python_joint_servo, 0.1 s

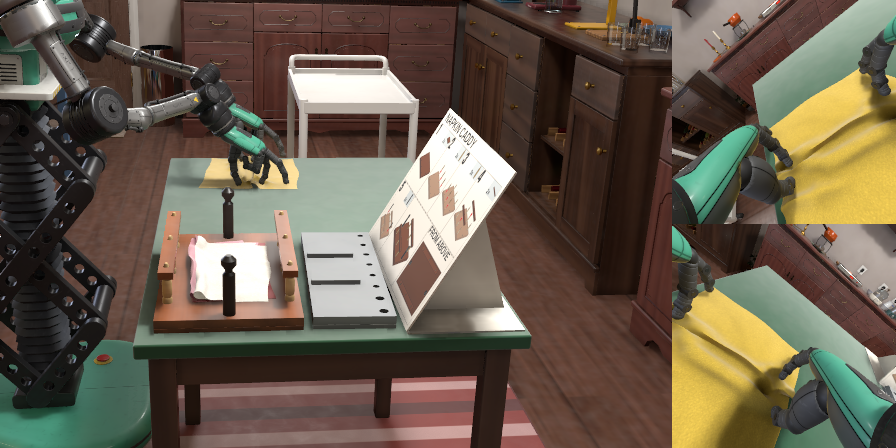R joints 28 8 -58 83 -5 -69 62, 444 45 775, -1 4 -100, 100 -1 -1, 66, tips 12 22 124, 21 76 125, 4 132 118, -10 38 59, -21 37 55. L joints 11 45 -35 99 21 -49 41, 452 241 776, 1 -5 -100, -100 1 -1, 49, tips 13 -30 125, 21 -57 126, 4 -131 118, -10 -38 58, -21 -37 55. Torso joints 323. Base. Camera 371 -1967 1406, 13 93 -34, 99 -13 3
right.servo_j([0.483, 0.137, -1.016, 1.442, -0.080, -1.211, 1.074])
right.gripper.move(0.066)
right.move_thumb(0.012, 0.022, 0.124)
right.move_index(0.021, 0.076, 0.125)
right.move_middle(0.004, 0.132, 0.118)
right.move_ring(-0.010, 0.038, 0.059)
right.move_little(-0.021, 0.037, 0.055)
left.servo_j([0.200, 0.788, -0.612, 1.731, 0.364, -0.851, 0.722])
left.gripper.move(0.049)
left.move_thumb(0.013, -0.030, 0.125)
left.move_index(0.021, -0.057, 0.126)
left.move_middle(0.004, -0.131, 0.118)
left.move_ring(-0.010, -0.038, 0.058)
left.move_little(-0.021, -0.037, 0.055)
torso.move(0.323)
base.move(0.000, 0.000, 0.000)

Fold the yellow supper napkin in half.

right.servo_j([0.484, 0.143, -1.010, 1.462, -0.077, -1.222, 1.070])
right.gripper.move(0.068)
right.move_index(0.021, 0.078, 0.126)
left.servo_j([0.204, 0.794, -0.609, 1.740, 0.371, -0.863, 0.719])
left.gripper.move(0.048)
left.move_thumb(0.012, -0.032, 0.124)
left.move_ring(-0.010, -0.038, 0.059)
left.move_little(-0.020, -0.037, 0.055)
